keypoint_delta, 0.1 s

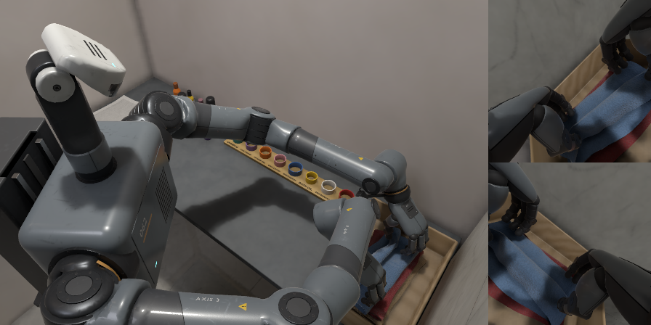R 251 859 404, -1 100 -1, 73 0 -69, 39, tips 17 19 124, 26 75 125, 6 74 124, -15 75 121. L 371 858 515, -1 100 1, -61 -1 80, 36, tips 17 -21 124, 26 -73 124, 6 -73 124, -15 -71 121. Base. Camera 933, -3 72 69, 100 4 0

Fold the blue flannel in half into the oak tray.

R501495502495500502502500496t500499500i500501500m500500500r500500500 L499495499498500504504501497t500503500i500498500m500498500r500496500
